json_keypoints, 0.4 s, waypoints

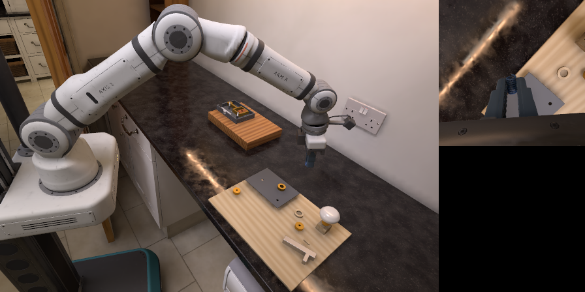R 757 -119 136, 19 -2 -98, -36 -93 -5, 13. Base. Camera 306 -626 631, 24 76 -60, 97 -25 7
{"arm": {"points": [735.3, -117.2, 254.2, 763.3, -104.2, 137.1, 751.7, -134.6, 135.4]}, "base": [0.0, 0.0, 0.000]}

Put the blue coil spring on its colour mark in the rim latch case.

{"arm": {"points": [700.7, 44.1, 255.3, 747.5, 54.3, 144.8, 735.2, 38.8, 140.0]}, "base": [0.1, 0.0, 0.000]}
